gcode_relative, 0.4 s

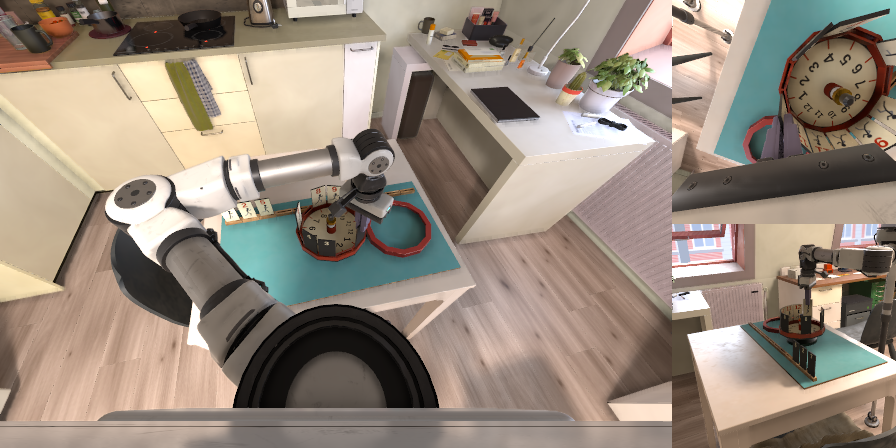R 605 -65 913, 0 0 -100, 58 82 0, 3. Base. Head 0 54. Camera 243 0 1421, 59 0 -81, 0 -100 0

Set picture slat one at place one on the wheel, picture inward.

G91 G1 X-0.1 Y3.4 Z-8.0 A0.0 B0.0 C-0.5 S0.3
